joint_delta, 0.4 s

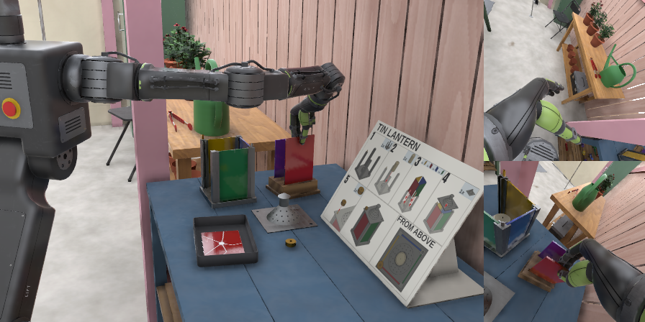R joints 77 81 -80 50 126 -76 -77, 421 -618 973, 0 0 -100, 76 65 0, 0, tips 15 39 124, 24 53 125, 6 53 125, -10 40 61, -21 39 56. L joints -14 51 59 137 93 -90 86, 327 322 1132, 31 -83 -46, -79 -50 36, 96, tips 15 12 123, 21 -106 124, 4 -106 125, -13 -107 122, -28 -104 102. Torso joints 441. Base. Camera -1004 -828 1427, 91 25 -34, 26 -97 0

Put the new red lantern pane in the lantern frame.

R583524551553402451641501t502514495i499493497m500493496r500501496l500501497 L500500501500500500500500 B500500500
